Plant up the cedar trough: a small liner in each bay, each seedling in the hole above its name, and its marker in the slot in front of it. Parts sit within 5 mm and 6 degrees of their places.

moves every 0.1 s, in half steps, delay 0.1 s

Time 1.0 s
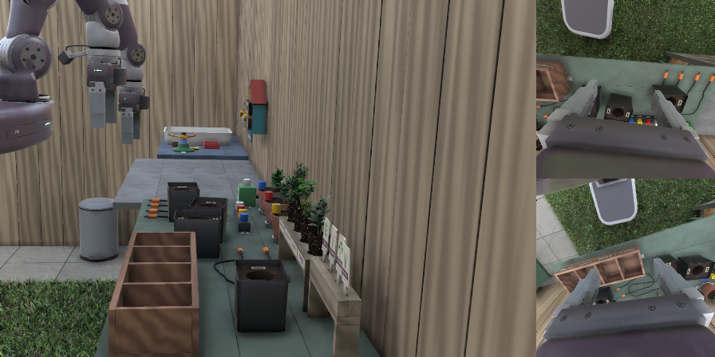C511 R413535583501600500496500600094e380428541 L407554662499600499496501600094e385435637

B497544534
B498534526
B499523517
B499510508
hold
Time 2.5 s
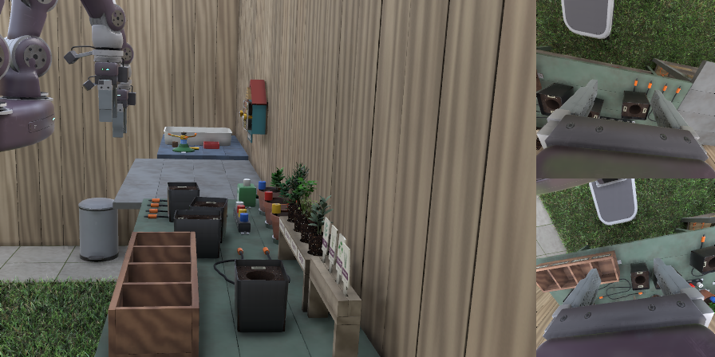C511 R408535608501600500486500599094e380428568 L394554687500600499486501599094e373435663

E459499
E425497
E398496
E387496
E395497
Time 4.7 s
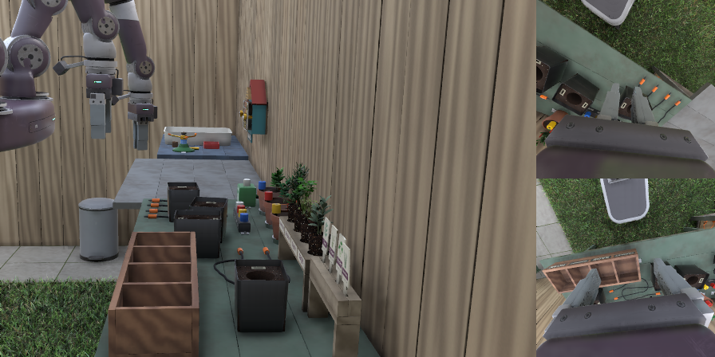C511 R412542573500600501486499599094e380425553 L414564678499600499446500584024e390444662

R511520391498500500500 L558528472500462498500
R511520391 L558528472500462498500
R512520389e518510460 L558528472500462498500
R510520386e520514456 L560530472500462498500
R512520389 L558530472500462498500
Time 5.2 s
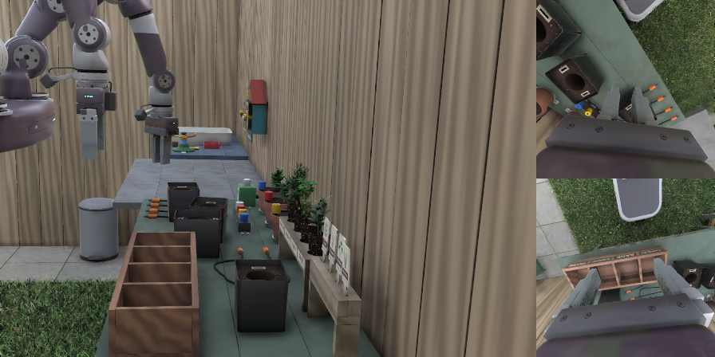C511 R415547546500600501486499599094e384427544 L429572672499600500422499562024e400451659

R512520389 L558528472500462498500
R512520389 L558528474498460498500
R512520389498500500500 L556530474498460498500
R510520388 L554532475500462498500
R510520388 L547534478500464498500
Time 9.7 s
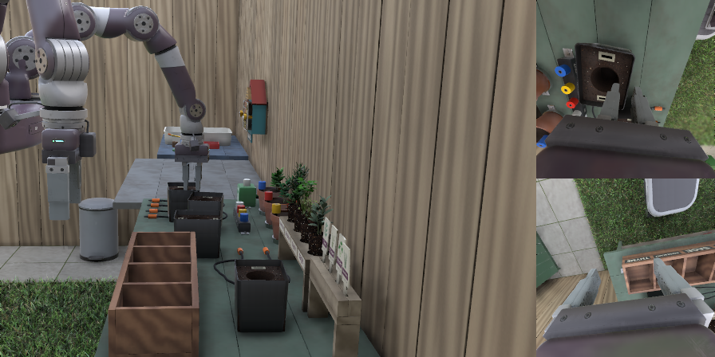C511 R422559483500600500486500599094e397441507 L448593678500600500400500500024e414477664

L498528500
L498520500
L498510500
hold
hold
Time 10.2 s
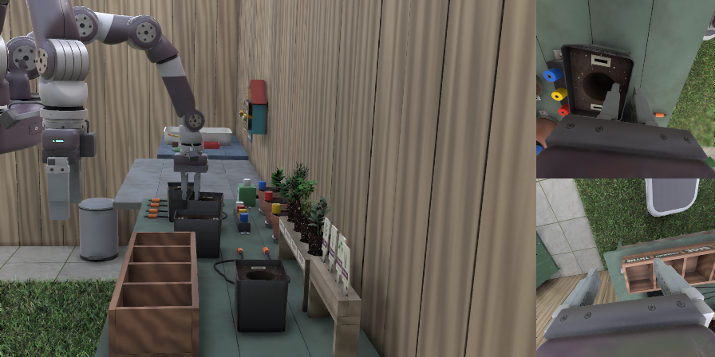C511 R422559483500600500486500599094e397441507 L448598678500600500400500500024e415481664

L498498502500500500495
hold
L498498500500500500495
L498498500
L498498500500500500496
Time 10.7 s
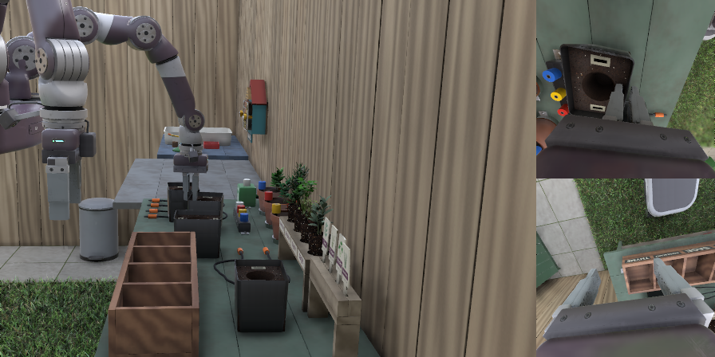C511 R422559483500600500486500599094e397441507 L448598678500600500400500499014e415481664

hold
L498498502500500500497
hold
L498500500500500500497
L498500500
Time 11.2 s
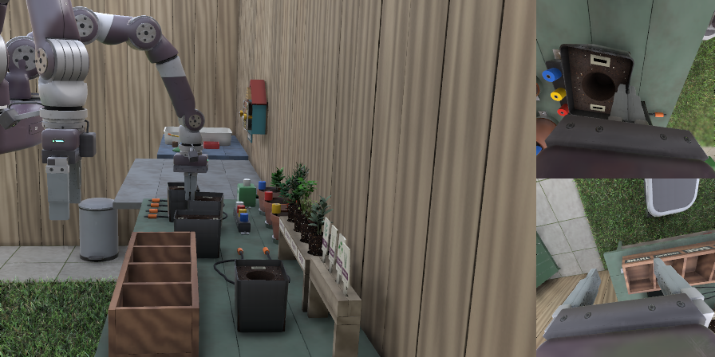C511 R422559483500600500486500599094e397441507 L448598678500600500400500499003e415481664

L498500500
hold
hold
L498484502501502496505
L498466502501502492500
L501438504501508494500
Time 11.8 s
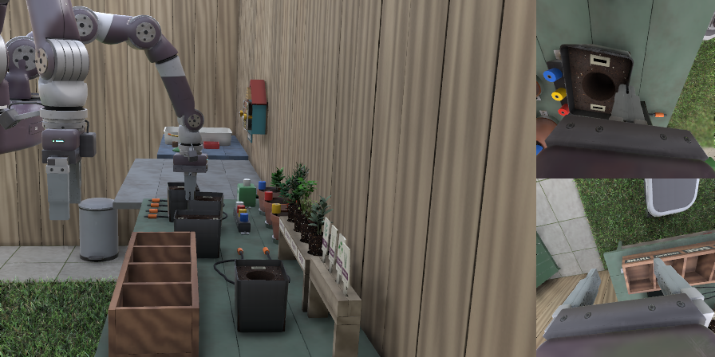C511 R422559483500600500486500599094e397441507 L448597678501600500400501500003e415480664

L499414504500514498500
L498398498500520498500
L500396486500526498500
L501408462500532498500
L500426439502534500500
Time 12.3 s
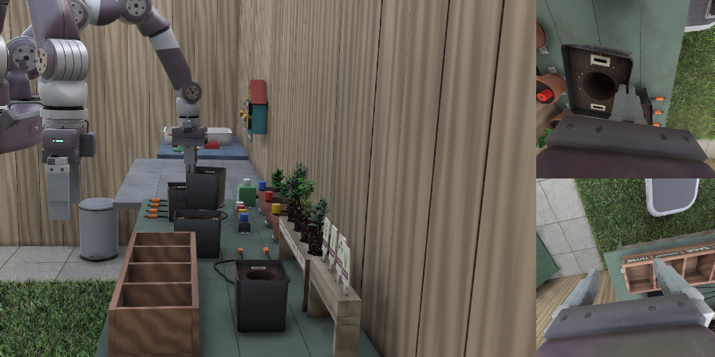C511 R422559483500600500486500599094e397441507 L448576677504600500401504515003e408462661

L499450417500536500500
L500472401500536500500
L499488393500534498500
L499496393498532498500
L499500393498532500500
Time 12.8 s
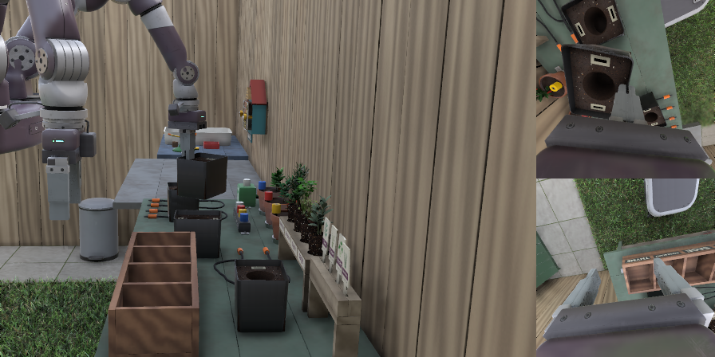C511 R422559483500600500486500599094e397441507 L448565654503600500411503546003e405452646

L497502393498532500500
L499502391498532498500
L499500391498532498500
L499500391498532500500
L499500393498532500500
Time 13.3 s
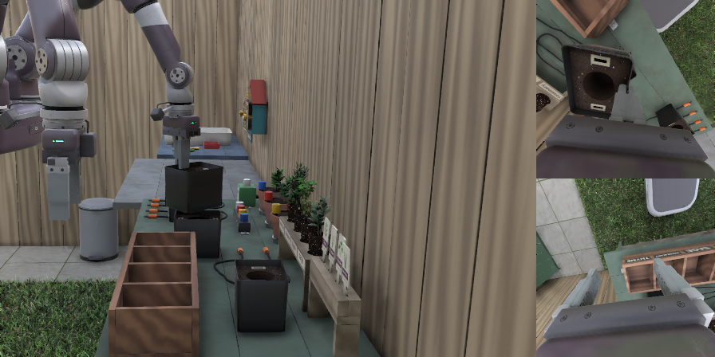C511 R422559483500600500486500599094e397441507 L448566626503600499429503570003e406452630

L499500393498532498500
L499500393498532498500
L497502393498532500500
L497500393496532499500
L499500391496532497500
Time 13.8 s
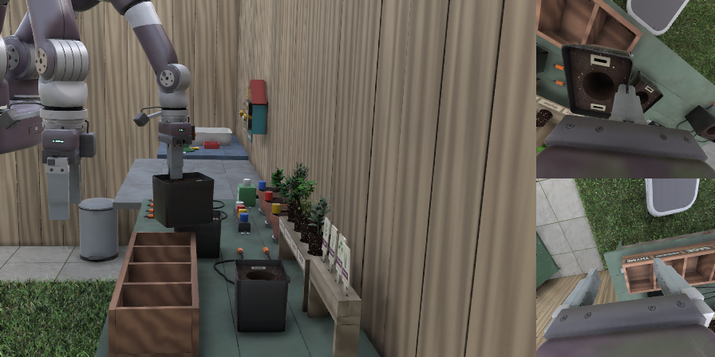C511 R422559483500600500486500599094e397441507 L447567597501600498453502588003e406455613

L499500393498532498500
L498502399498530498500
L499502409496526497500
L498506431496520499500
R497498504 L498510455498514500500
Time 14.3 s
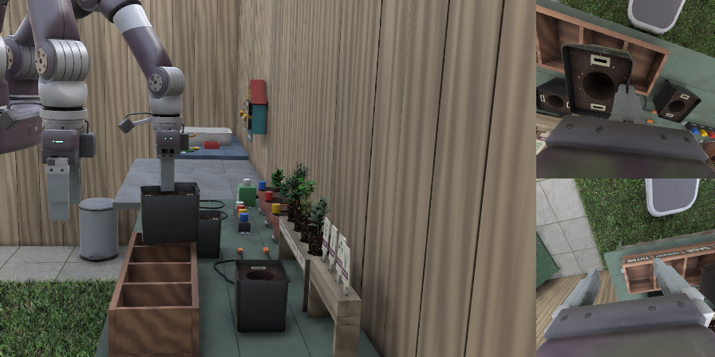C511 R422559483500600500486500599094e397441507 L447569569501600497479503598003e405463598

L497510477
L499506494
L498502500
L498498500498502500500
hold
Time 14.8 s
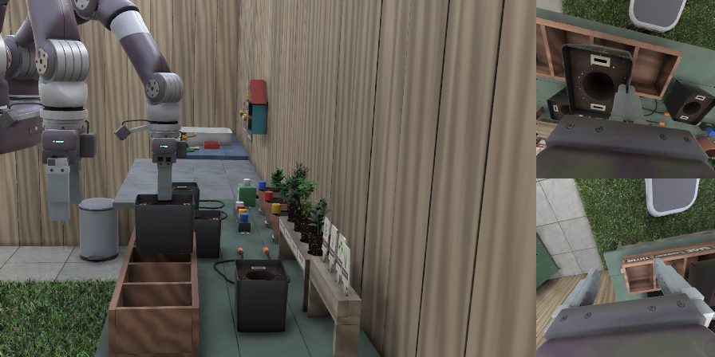C511 R422559483500600500486500599094e397441507 L447572563501600497485503599003e405467594

hold
hold
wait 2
L487504504496500497500
L481514505
L485526504
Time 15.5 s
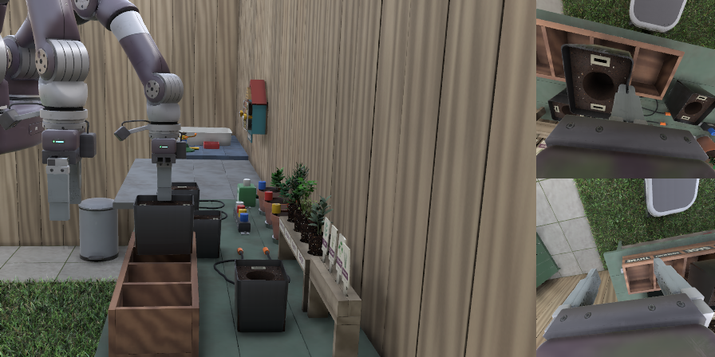C511 R422559483500600500486500599094e397441507 L446573563502600496486505599003e405467594

L492538503498502500500
L496554501
L498566500
L498560500
L498546502
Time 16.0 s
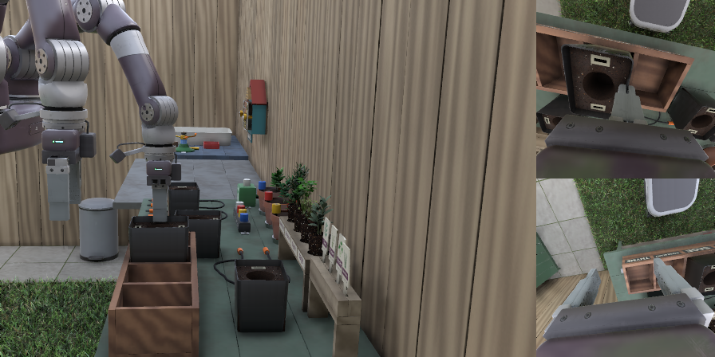C511 R422559483500600500486500599094e397441507 L445588563502600496487505599003e408478592

L498526502
L498510502
hold
L498498502
hold
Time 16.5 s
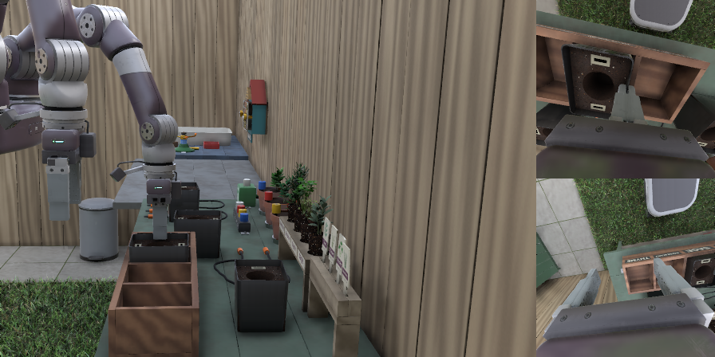C511 R422559483500600500486500599094e397441507 L445594563502600495487505599003e409481591

hold
hold
L500500502
L500506502
L500506502
hold
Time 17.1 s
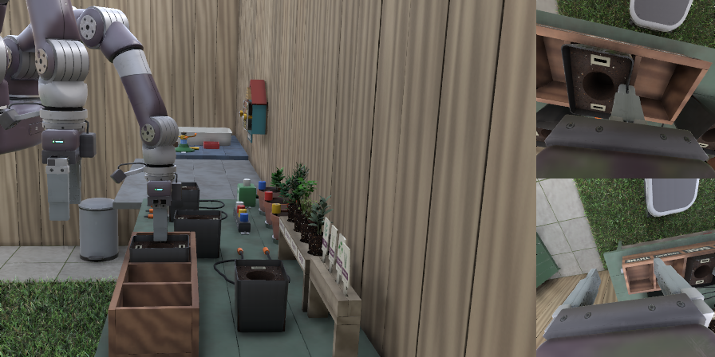C511 R422559483500600500486500599094e397441507 L445595563502600495487505599003e409483591

L498500502
L498502502500498498521
hold
hold
L498498502
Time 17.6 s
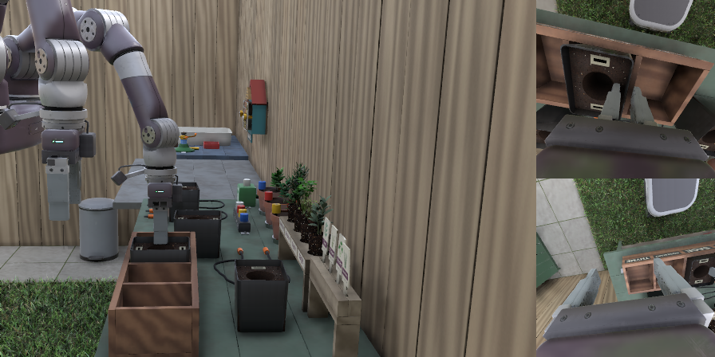C511 R422559483500600500486500599094e397441507 L446596563502600496486504599024e410484591

hold
hold
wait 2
L498482502
L497464504
L496454514500496500500
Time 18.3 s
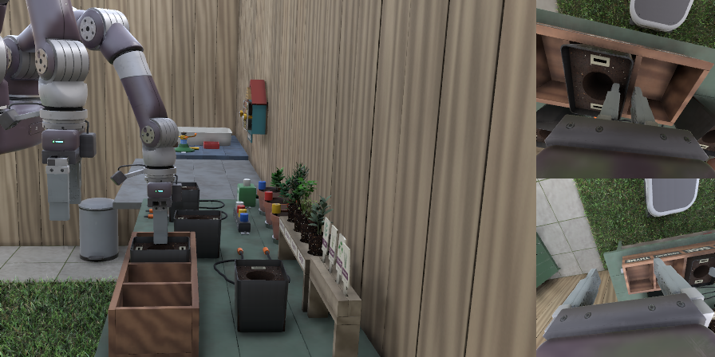C511 R422559483500600500486500599094e397441507 L446593563502600496486505599024e409480591

L494454531500492502500
L492470557500482502500
L488490583502474500500
Re501502496 L484500599502470500500e514470544
L483502605500466502500
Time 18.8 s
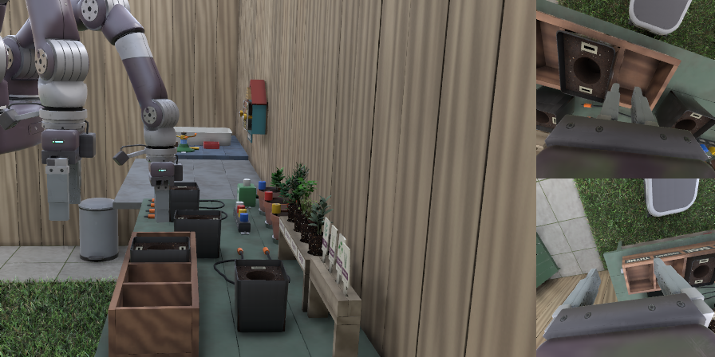C511 R422559483500600500486500599094e397441507 L444586578502600496471504596024e410470601

L485502609500464502500
L483504611502464502500
L483504611502466500500
L483504611502466500500
L485502611502464500500
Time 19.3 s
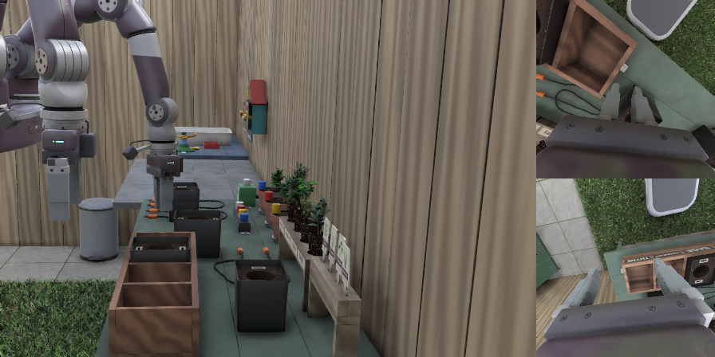C511 R422559483500600500486500599094e397441507 L440587604502600497445504583024e412466614

L485502611502464502500
L485504611502466502500
L483504611502466500500
L483504611502466500500
L483504611502464500500
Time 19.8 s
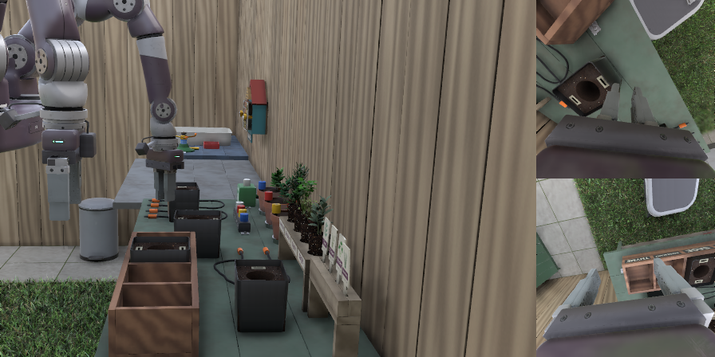C511 R422559483500600500486500599094e397441507 L436588633502600497421503561024e414465635

L482504613502464500500
L482504613502466502500
L485502611502466502500
L485502611502464500500
L483504611502466500500
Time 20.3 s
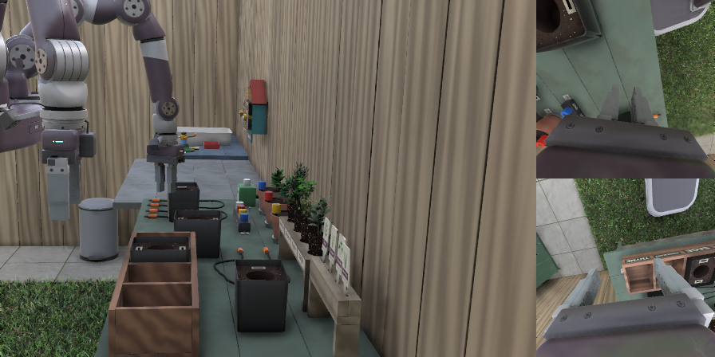C511 R422559483500600500486500599094e397441507 L432589662501600498405502532024e410466656

L482504613502466500500
L482504613502464502500
L483504611504464503500
L483502605504468501500
L485502595502470500500
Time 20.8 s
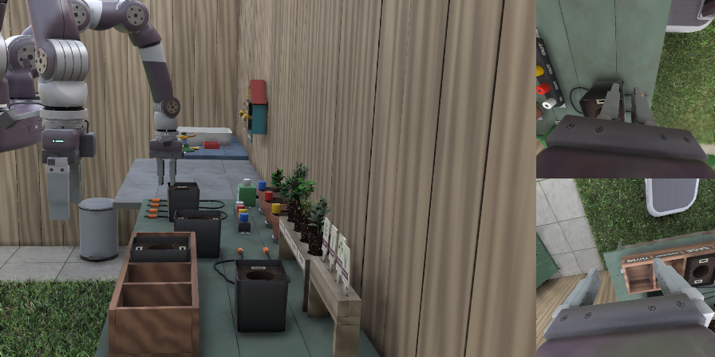C511 R422559483500600500486500599094e397441507 L428590691501600499400501500024e404470675

L488502575502476500500
L492500555502482500500
L496500532502490500500
L498498516502496500500
L499498506
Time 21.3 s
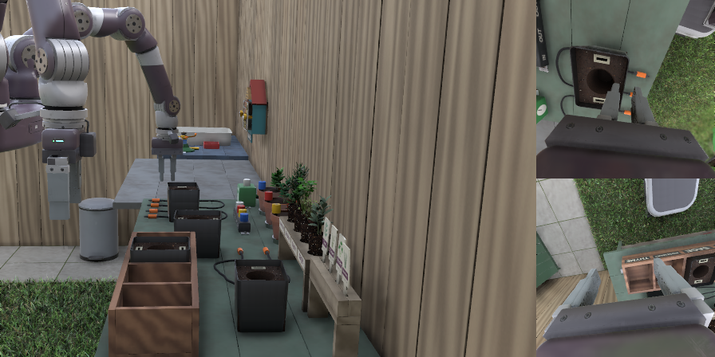C511 R422559483500600500486500599094e397441507 L426591709500600499402500480024e399474685

hold
hold
hold
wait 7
L500512498
L505524497500498500500
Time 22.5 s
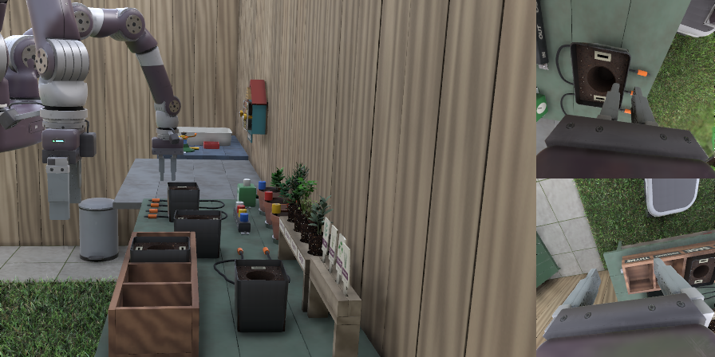C511 R422559483500600500486500599094e397441507 L426591710500600500402500480024e399475685

L504528499
L500526500
L498518500
L498510498
hold
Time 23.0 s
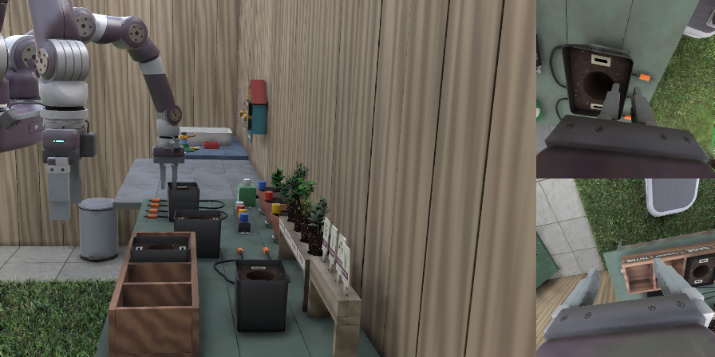C511 R422559483500600500486500599094e397441507 L427598709500600500402500479024e401481686

L498500500
L498498500500500500495
hold
L498498500500500500495
hold
